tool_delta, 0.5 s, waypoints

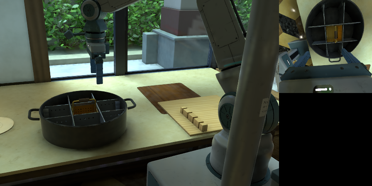R -146 299 903, -1 100 1, -32 -1 95, 110. Camera 535, 1 37 93, 100 -2 0

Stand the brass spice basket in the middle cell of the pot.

R490485499500500500500
